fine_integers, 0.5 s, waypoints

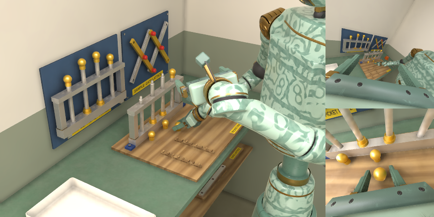R 339 -480 43, 62 -47 -63, -61 -79 0, 52. L 483 203 621, -4 -98 -19, -98 0 20, 110. Base. Camera 806 1083 1057, -21 -84 -49, -97 25 0
33852,-48016,4257,24764,-8437,11782,5235,48301,20349,62058,14213,-12045,9487,11000,0,0,0

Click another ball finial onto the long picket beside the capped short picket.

33839,-48018,4279,24716,-8440,11678,2214,48310,20310,62011,14233,-12052,9486,11000,1,-16,14
